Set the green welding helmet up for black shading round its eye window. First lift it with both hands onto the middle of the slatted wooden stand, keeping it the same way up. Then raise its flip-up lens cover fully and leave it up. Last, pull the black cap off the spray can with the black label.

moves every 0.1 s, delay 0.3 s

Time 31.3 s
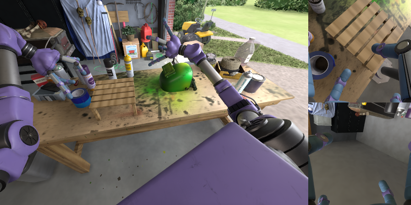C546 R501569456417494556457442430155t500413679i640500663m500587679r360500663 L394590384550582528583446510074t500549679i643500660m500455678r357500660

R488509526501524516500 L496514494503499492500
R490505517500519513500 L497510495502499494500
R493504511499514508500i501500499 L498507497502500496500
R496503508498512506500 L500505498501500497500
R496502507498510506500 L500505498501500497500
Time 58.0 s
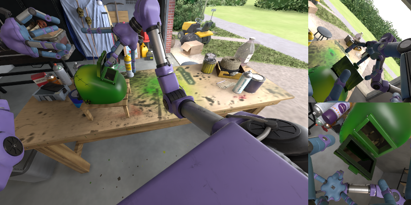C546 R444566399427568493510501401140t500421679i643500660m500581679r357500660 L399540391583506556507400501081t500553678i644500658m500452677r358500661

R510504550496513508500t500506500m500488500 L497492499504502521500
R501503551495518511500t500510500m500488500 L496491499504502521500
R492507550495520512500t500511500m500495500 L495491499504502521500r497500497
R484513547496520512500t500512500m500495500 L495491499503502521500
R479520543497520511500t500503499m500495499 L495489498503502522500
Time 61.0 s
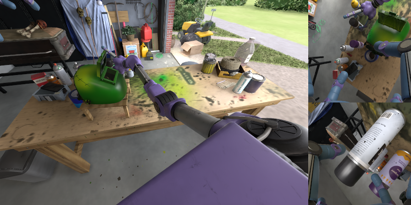C546 R414618464423539550446500416089t500445679i646500658m500555678r354500657 L384513381516582555596500473092t500556679i646500657m500444679r357500660

R493504504
hold
hold
R500500501
hold
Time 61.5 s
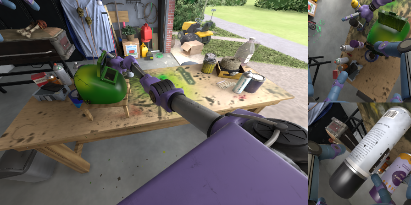C546 R408621467423539550445500416089t500445679i646500658m500555678r354500657 L384513381515582555596500473092t500556679i646500657m500444679r357500660

hold
hold
Rt500510504i503500497m500493502r497500497
Rt500512503
Rt500512503i502500498m500493502
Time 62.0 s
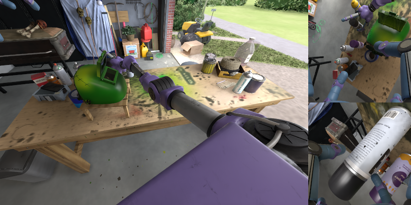C546 R408621467423539550445500416089t500445679i646500658m500555678r354500657 L384513381516582555596500473092t500556679i646500657m500444679r357500660

Rt500512502i500500499m500493502
Rt500513501i499500500m500492501
Rt500514500i498500501m500492502r501500500
Rt500514499i495500503m499492501
Rt500514499i495500503m499492501r502500501
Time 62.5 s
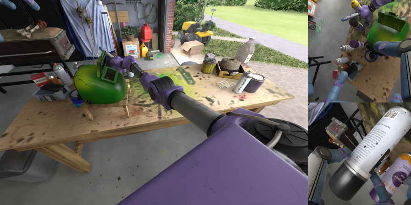C546 R408621467423539550445500416066t500461684i648500655m500546682r351500654 L384513381516582555596500473092t500556679i646500657m500444679r357500660

Rt500516498i496500503m499492501r505500504
Rt500518495r505500503
Rt500516495m499487499r505500503
Rt500512496m499483497r503500502
Rm500480496
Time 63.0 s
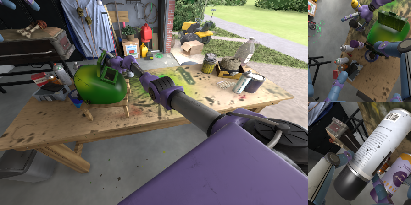C546 R408620467423539551445500416060t500471687i641500660m500550687r355500657 L384513381516582555596500473092t500556679i646500657m500444679r357500660

R499501499
R500498499
R501491498
R502483498499500502500
R503473498499500504500
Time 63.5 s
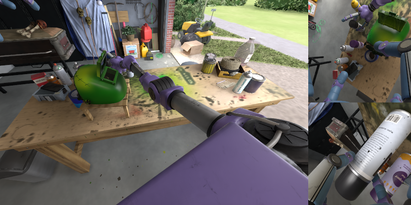C546 R408620467423539551445500416060t500472686i640500661m499552688r359500660 L384513381516582555596500473092t500556679i646500657m500444679r357500660

R504466496499498505500
R503460492499494505500
R498453487498488504500
R495448483499485503500
R494445481500485502500
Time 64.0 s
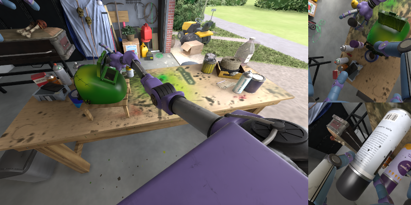C546 R409609465420536548447496416060t500472686i640500661m502552688r359500660 L384513381516582555596500473092t500556679i646500657m500444679r357500660

R495447480501485501500
R495446480501485501500
R495447478501486501500
R495446476502487501500
R496448475502488501500
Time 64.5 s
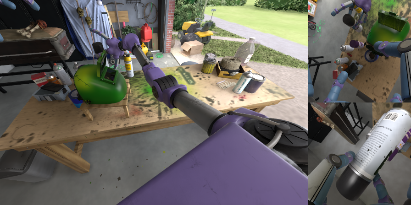C546 R407584456410534528468494405060t500472686i640500661m502552688r359500660 L384513381516582555596500473092t500556679i646500657m500444679r357500660

R496449473502488500500
R495450471501487500500
R494452468501487499500
R494456464501487499500
R493461459500486499500
